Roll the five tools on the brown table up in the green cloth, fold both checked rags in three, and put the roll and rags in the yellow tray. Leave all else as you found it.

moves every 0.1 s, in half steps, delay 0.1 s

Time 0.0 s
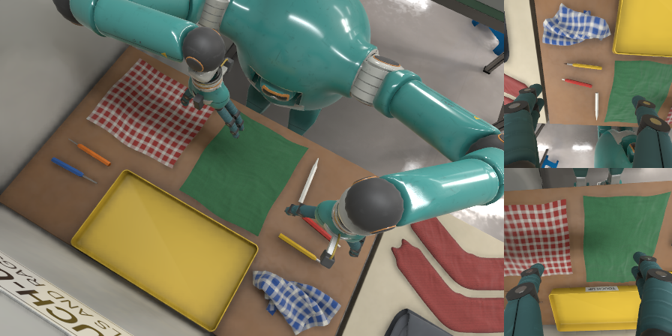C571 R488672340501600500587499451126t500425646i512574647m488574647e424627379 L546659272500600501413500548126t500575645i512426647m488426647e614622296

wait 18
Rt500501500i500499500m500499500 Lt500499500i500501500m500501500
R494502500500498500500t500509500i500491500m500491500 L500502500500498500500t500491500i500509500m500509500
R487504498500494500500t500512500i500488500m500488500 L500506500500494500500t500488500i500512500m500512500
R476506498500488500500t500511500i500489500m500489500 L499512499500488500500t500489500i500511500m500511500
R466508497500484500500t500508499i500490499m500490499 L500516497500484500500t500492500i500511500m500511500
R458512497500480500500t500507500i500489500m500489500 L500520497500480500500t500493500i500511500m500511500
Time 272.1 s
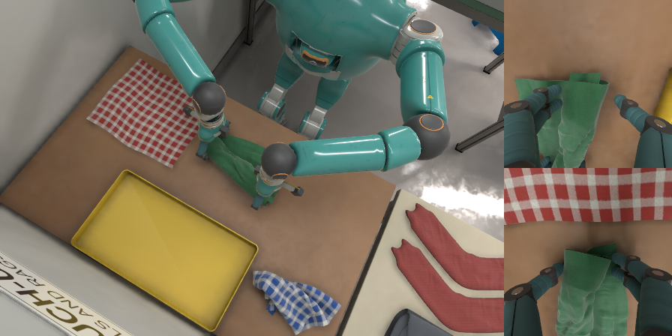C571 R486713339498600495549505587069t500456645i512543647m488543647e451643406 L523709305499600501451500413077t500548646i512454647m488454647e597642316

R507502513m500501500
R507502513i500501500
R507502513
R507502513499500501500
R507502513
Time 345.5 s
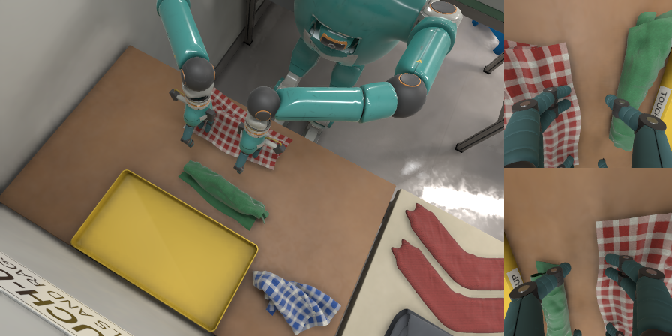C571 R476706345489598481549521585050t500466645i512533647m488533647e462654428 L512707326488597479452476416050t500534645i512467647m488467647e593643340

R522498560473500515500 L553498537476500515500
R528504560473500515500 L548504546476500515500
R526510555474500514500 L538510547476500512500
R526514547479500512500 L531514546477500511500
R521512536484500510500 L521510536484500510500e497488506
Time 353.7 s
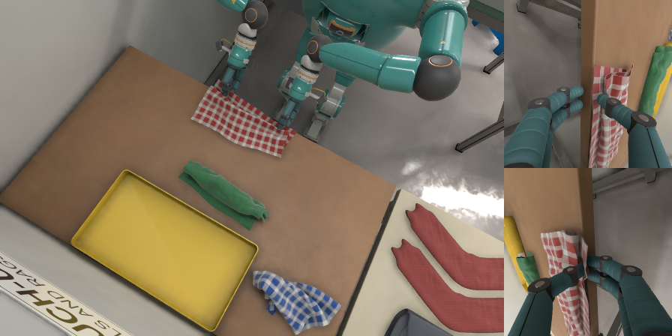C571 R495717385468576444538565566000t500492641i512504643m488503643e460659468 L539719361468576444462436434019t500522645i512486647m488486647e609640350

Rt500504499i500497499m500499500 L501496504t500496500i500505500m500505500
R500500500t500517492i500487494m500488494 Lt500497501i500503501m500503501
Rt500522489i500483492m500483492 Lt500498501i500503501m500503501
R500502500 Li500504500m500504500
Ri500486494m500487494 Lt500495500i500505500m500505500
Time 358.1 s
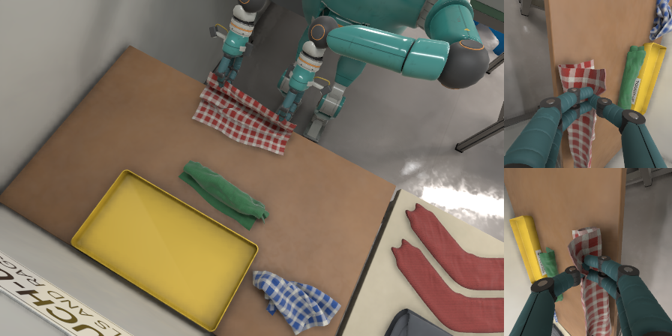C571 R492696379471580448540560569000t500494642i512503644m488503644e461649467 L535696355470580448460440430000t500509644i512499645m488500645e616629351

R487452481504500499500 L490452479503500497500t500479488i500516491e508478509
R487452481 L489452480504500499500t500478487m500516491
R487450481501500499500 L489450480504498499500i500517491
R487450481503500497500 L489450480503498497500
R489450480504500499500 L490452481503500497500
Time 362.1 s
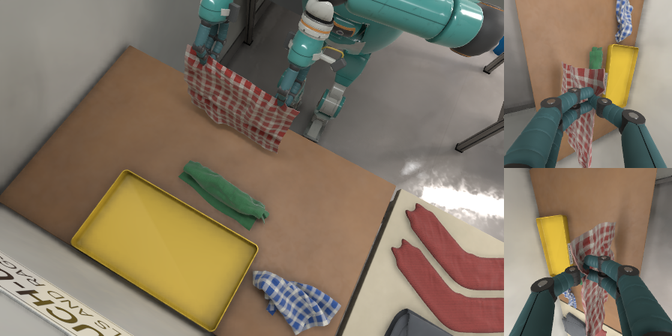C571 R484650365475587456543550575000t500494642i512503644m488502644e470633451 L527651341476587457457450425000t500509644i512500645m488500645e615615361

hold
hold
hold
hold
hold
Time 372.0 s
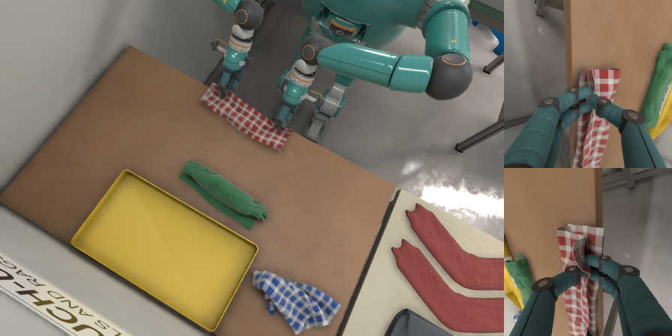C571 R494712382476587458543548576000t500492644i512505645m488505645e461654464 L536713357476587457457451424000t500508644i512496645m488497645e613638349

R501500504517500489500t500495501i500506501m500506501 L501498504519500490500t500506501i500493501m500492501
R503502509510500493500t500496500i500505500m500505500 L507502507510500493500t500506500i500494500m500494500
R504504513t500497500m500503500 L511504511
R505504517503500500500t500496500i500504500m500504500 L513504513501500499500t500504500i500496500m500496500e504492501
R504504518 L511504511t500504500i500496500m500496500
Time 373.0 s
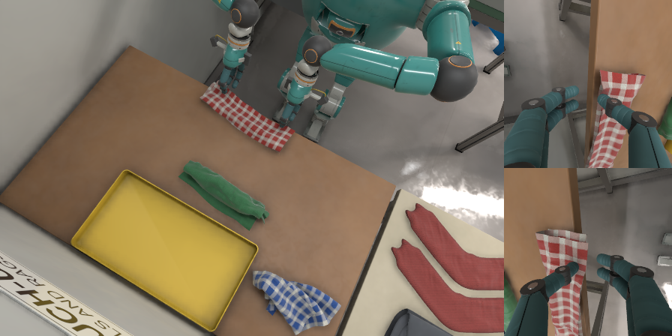C571 R496713389483594470546534582027t500477646i512521647m488521647e461654466 L541714362483594470454466418028t500523645i512478647m488478646e616638348

R503502525 L520502514501500499500t500504500i500496500m500496500
R503502525503500497500t500496500i500504500m500503500 L520502514503500497500
R501500524503500497500m500503500 L520500514t500503500i500496500m500496500
R503490517504500499500t500497500i500504500m500503500 L515490513504500499500t500502500
R506478511506500497500t500497500m500503500 L507478510506500497500t500503500i500496500m500496500
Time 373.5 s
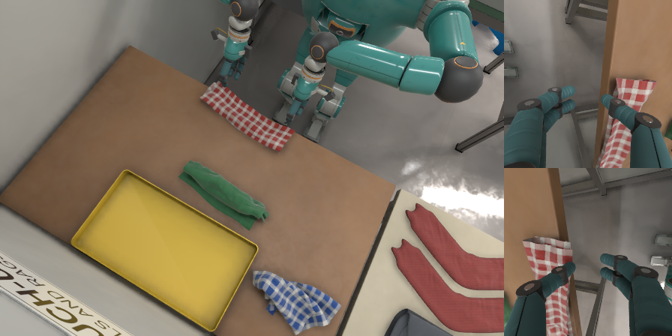C571 R497714396485595473547531583037t500472646i512526647m488526647e460653471 L547715367484595472453468417038t500528645i512473647m488473647e618637348

R506472509507500496500t500497500i500503500m500503500e503478503 L506472509507500496500
R504472507507500496500t500497500i500503500m500503500e503482500 L504472507507500496500t500503500
R497468494506500497500e503490492 L497468494507500496500
R489464480507500496500t500498500i500502500m500503500e503492483 L489462480507500496500t500502500i500498500m500498500
R485460473507500496500e505488479 L485460473507500496500
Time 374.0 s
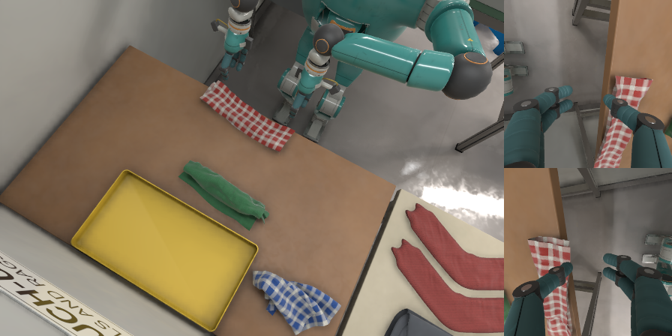C571 R498707398487597478548525584045t500468646i512531647m488530647e461649471 L548708368487597478452475416045t500532646i512469647m488469647e620634348

R485460473507500496500t500498500i500502500 L483460474506500497500t500502500i500498500m500498500
R483460474507500496500 L483460474506500497500
R485462476506500497500 L486462474506500494500
R492476483 L490476484
hold
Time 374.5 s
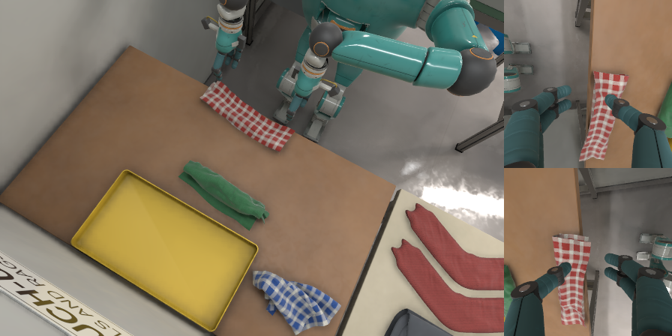C571 R494696391491598484549518585049t500466646i512532647m488532647e462646465 L544697361491598484451482414049t500534645i512468647m488468647e620632349

hold
hold
B502501500
B508505500
L501500499 B516511500
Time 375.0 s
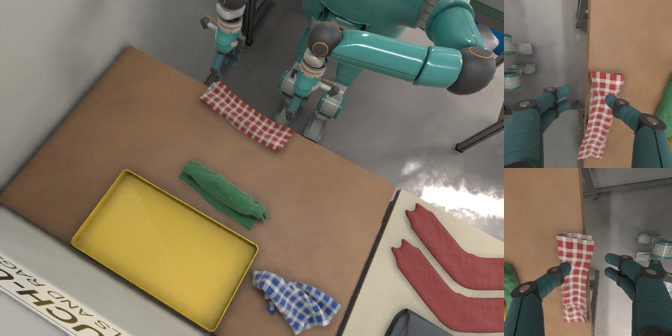C571 R493695390491598484549518585049t500466646i512533647m488532647e463646464 L543696361491598484451482414049t500534645i512468647m488467647e620632349

L501502496501500501500 B524517500
B531522500
B537526500
B542530500
B547533501
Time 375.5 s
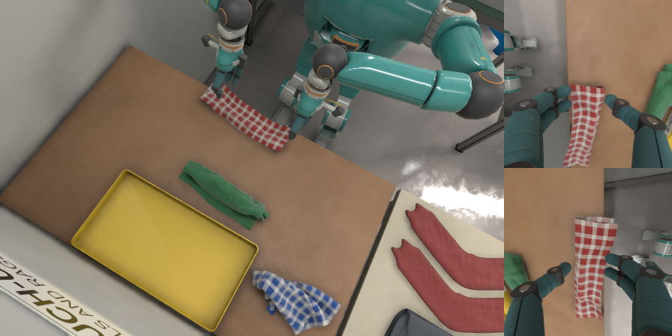C571 R495695373491598484549518585049t500466646i512533647m488532647e464646447 L545696344491598485451482414049t500534645i512467647m488467647e622632332

B550535501
B551536500
B551536500
L500500500 B550535500
B547533500
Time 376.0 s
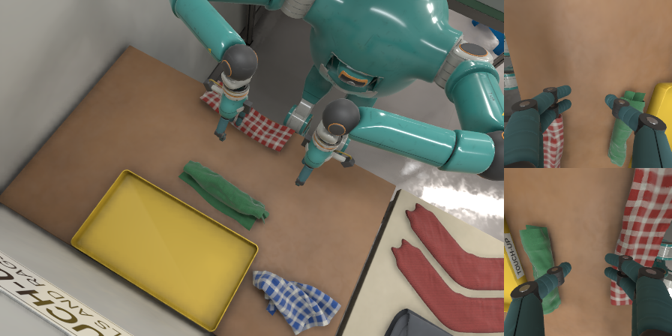C571 R498695340491598485549518585049t500466646i512533647m488532647e467646415 L548696311491598485452482414049t500534645i512467647m488467647e625632300

B543530500
B538527501
B532523501
B525517500
B517512500
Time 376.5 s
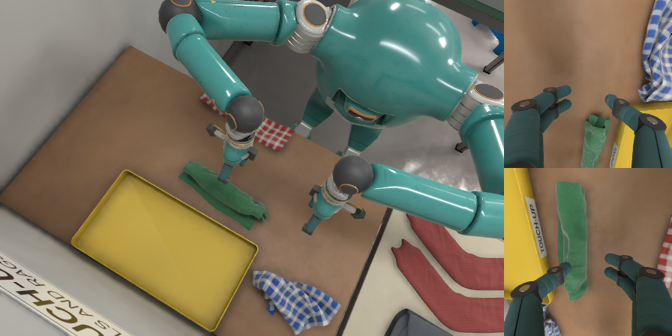C571 R501695312491598485548518586049t500466646i512533647m488532647e470646387 L551696283491598485452482414049t500534645i512467647m488467647e628632272

B509506500
hold
hold
hold
R500500500
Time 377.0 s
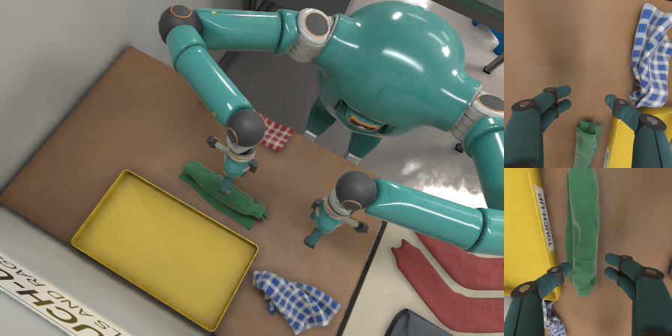C571 R501695307491598485549518586049t500466646i512533647m488532647e470646381 L551696278491598485452482414049t500534645i512467647m488467647e628632267

hold
hold
hold
R503498492t500503499i500498499m500497499 L502498493t500499500i500501500m500501500
R507496482t500512497i500491498m500491498 L502496484t500492499i500506499m500506499
R513492468t500504499i500497499m500497499 L505492470t500497500i500503500m500503500
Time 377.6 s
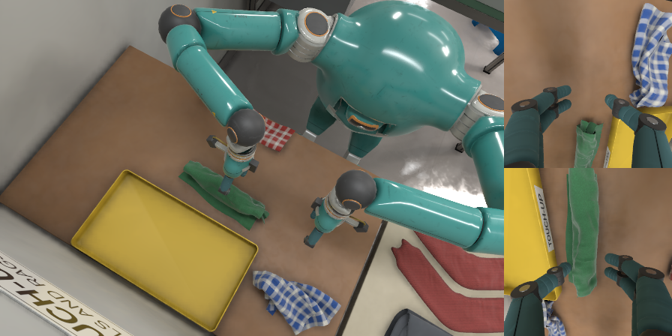C571 R501695307491598485549518586048t500467646i512532647m488532647e470646381 L551696278491598485452482414049t500534645i512468647m488467647e628632267

R518490452t500512497i500491498m500490498 L508490456t500493499i500506499m500505499
R523486438497500500500t500497501i500501501m500501501 L511486445499500501500t500485496i500513498m500512498
R526484432i500501501 L511484439t500497500i500502500m500502500
R526484430t500494502 L509484438t500504501i500497501m500498501
R526484430499500501500 L509484438497500500500i500494501
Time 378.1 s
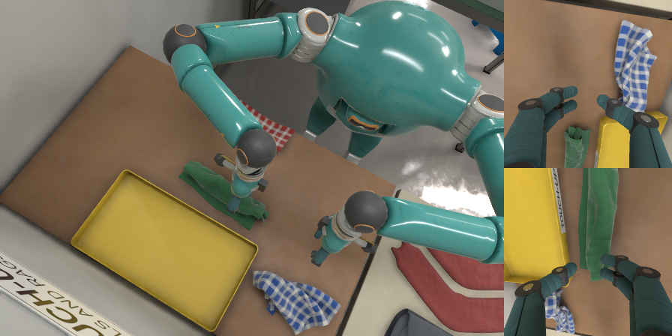C571 R506692293491598484549519585036t500474644i512527646m488526646e474646367 L553693265490598484452481414026t500521643i512478645m488477645e633633265

R526484430 L509484435
R526484430e540488438 L511484436
R528484428497500500500 L509484438
R528484431 L509482438499502501500
R523488438 L509486444
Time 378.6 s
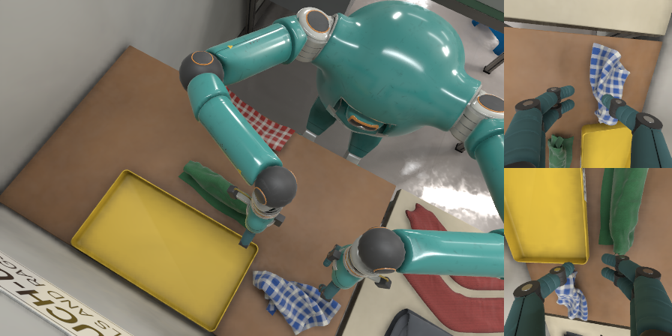C571 R514687274490598483549520585040t500471645i512528646m488527647e485644349 L556688248490598483452481415039t500529645i512472646m488472647e636634264

R520488447 L509488452497500500500
R515490461 L505490468
R509494477 L503494480
R504498490 L500498492
hold
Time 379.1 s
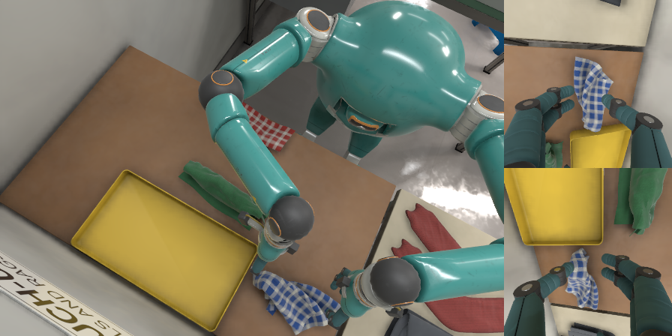C571 R519684262490598483549520585040t500471645i512528646m488527647e494644338 L558685237490598482451480415039t500529645i512472646m488472647e637634264

R500500500
hold
hold
L500500500500504500500t500496499i500503499m500504499
L501502499501508499500t500498500i500502500m500502500
L501506499501516499500t500495499i500504499m500505499
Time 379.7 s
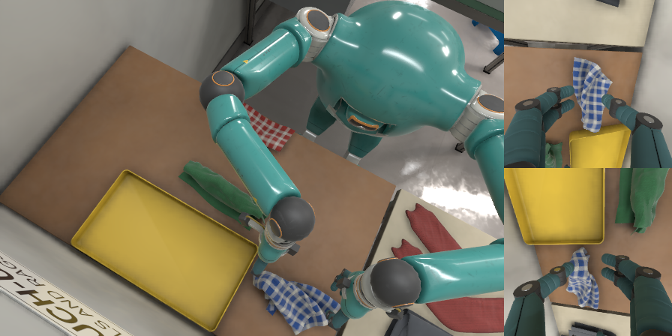C571 R519684261490598482549520585040t500471645i512528646m488527647e495644338 L558685237490598482450479416039t500528645i512473646m488473646e637635264

L501508499501524496500t500501501i500499501m500499501
L503510497501530496500t500501501i500500501m500499501
L503512497501534496500i500499501
L503512497502536493500
L501512499502534493500e494502500
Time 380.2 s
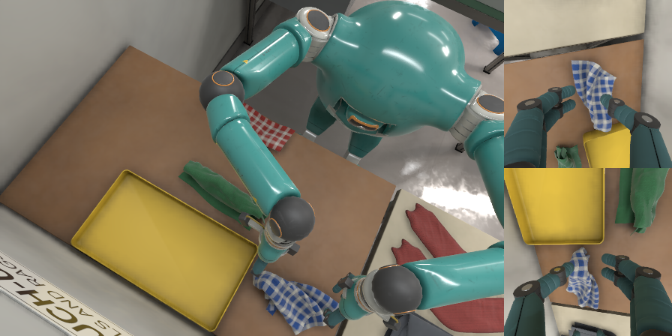C571 R519684261490598482549520585040t500471645i512528646m488527647e494644338 L559688236489598486432482429036t500527646i512474647m488474647e637637263

L500512497503534494500
L501512496501536496500
L503512497503536494500
L503512497502536493500
L503512497500536494500
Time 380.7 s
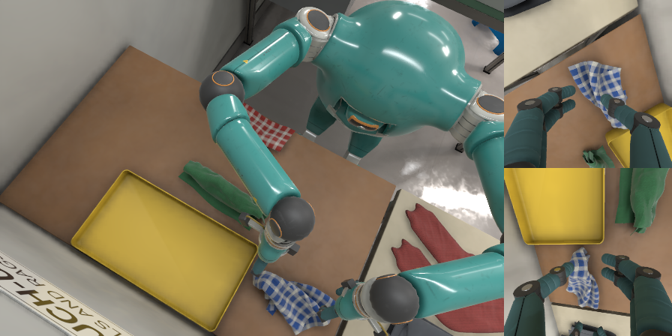C571 R519684261490598482549520585040t500471645i512528646m488527647e494644338 L559691235491599491411488455036t500527646i512474647m488474647e636639262

L503512497501534496500
L503512497503534494500
L500512497503534494500
L500512497500536494500
L503512497500536494500
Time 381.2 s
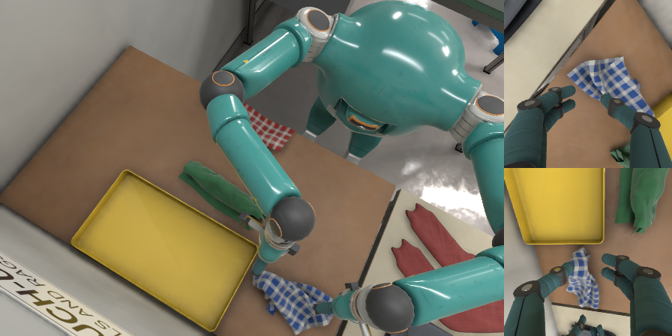C571 R519684261490598482549520585040t500471645i512528646m488527647e494644338 L560694235493600496401493487036t500527646i512474647m488474647e634642262

L503512497503534494500
L501512499503534494500
L501512499502536493500
L503512497500536494500
L501514496501534496500
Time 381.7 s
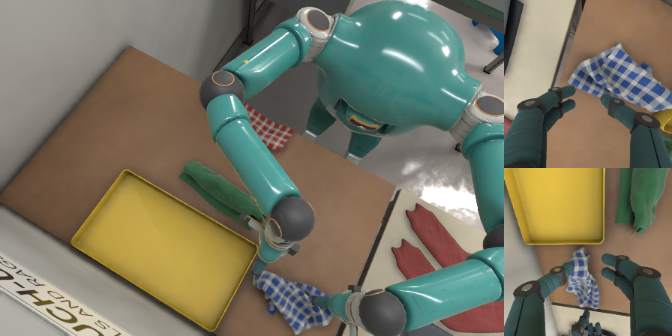C571 R519684261490598482549520585040t500471645i512528646m488527647e495644338 L561698234498600499402498520036t500527646i512474647m488474647e631644262

L500518497500536497500
L499524499501536499500
L500526500500534500500
L501524499500532500500
L501520499500528500500
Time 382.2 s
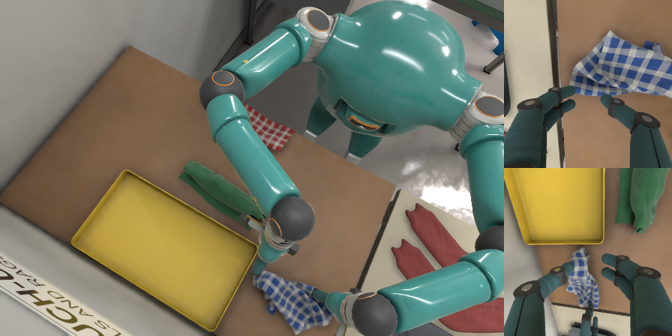C571 R519684261490598482549520585040t500471645i512528646m488527647e494644338 L561703234500600500414500551036t500527646i512474647m488474647e630647261

L500514500500520500500
L500508500500512500500
L500504500
hold
hold
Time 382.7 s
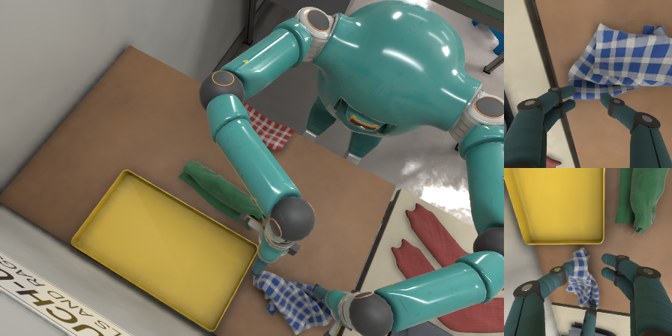C571 R519684261490598482549520585040t500471645i512528646m488527647e494644338 L561706234500600500423500564036t500527646i512474647m488474647e631649261

L500506500
L500514500499500499500
L500528500
L501536501499500499500
Re500500500 L501532501e499506499
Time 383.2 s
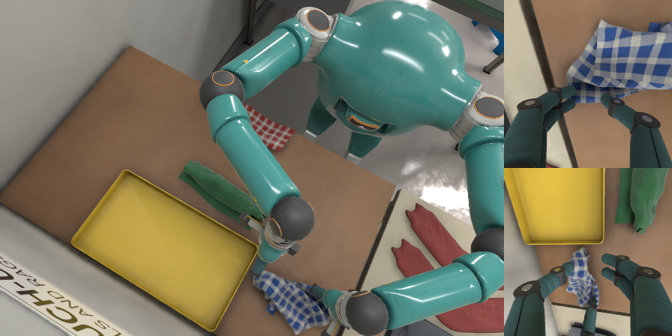C571 R519684261490598482549520585040t500471645i512528646m488527647e494644338 L561711234501600500423501564036t500527646i512474647m488474647e631651260

L500520500499500499500
hold
L500502500
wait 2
L500502500
L500506500
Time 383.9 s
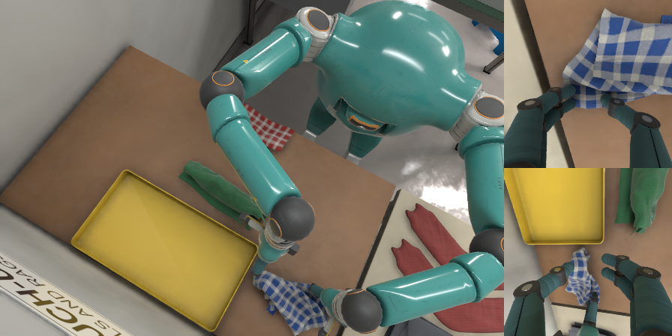C571 R519684261490598482549520585040t500471645i512528646m488527647e494644338 L561714234501600499423502564036t500527646i512474647m488474647e630652260

L500508500
L501510499
L501510499m500500499
hold
hold
Lt500501500
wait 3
L501510499501500499500
L501510499503500500500
Lm500500501
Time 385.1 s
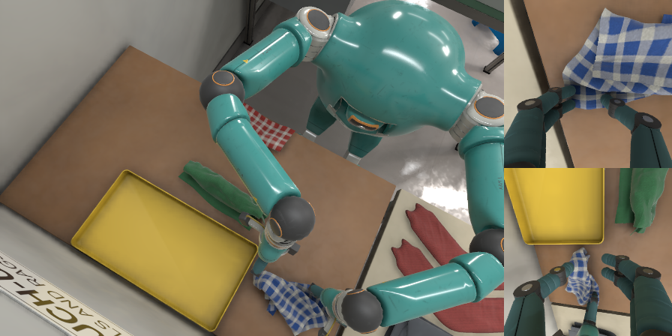C571 R519684261490598482549520585040t500471645i512528646m488527647e494644338 L561715234501600499423501564036t500527645i512474647m488474646e631652260

L500510500t500497499i500503499m500502500
L499510501t500488497i500510498m500508498
Lt500478492i500517495m500516495
L499508501t500471487i500523492m500522492
L497506503500500500500t500477489i500520493m500520493
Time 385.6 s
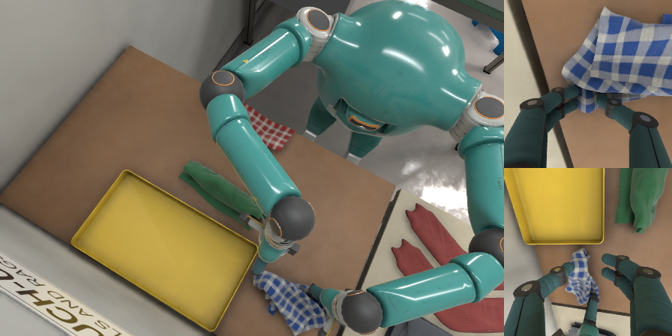C571 R519684261490598482549520585040t500471645i512528646m488527647e494644338 L561715234501600500423500564018t500517642i512482644m488481644e630653260

L497506503t500488496i500512497m500512497
L497506503t500491498
L497508503t500493499i500509498m500508499
L497510503t500491496i500511496m500510497
L496510504t500492497i500510497m500510497
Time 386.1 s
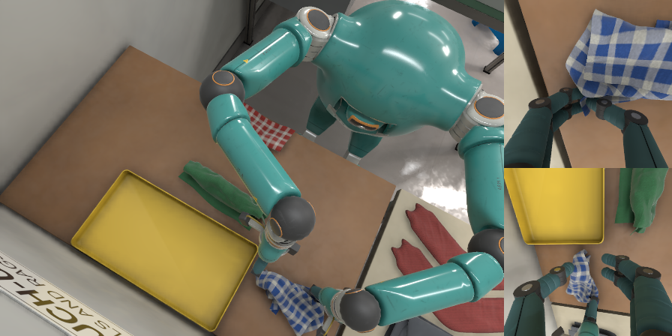C571 R519684261490598482549521585040t500471645i512528646m488527647e495644338 L560716235500600499423501564000t500506640i512490643m488490643e630653260

Lt500487494i500514495m500513495
L496510504i500515494m500514494
Lt500483491i500517492m500517493
L497510506t500482490i500518492
hold
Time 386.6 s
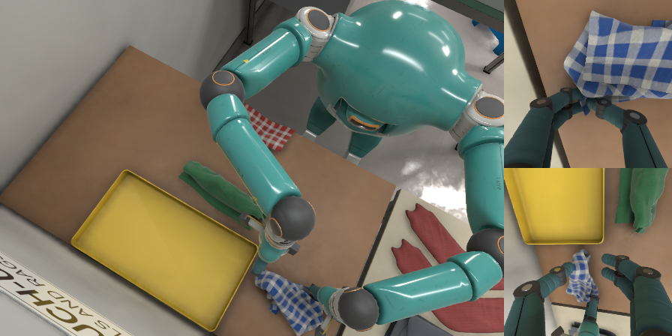C571 R519684261490598482549520585040t500471645i512528646m488527647e494644338 L559715235500600499423501564000t500505640i512491644m488490644e629653260

L496510504i500519492m500518492
hold
Li500519491
Li500519491m500519492
L500508503
Lt500481489
L499510501
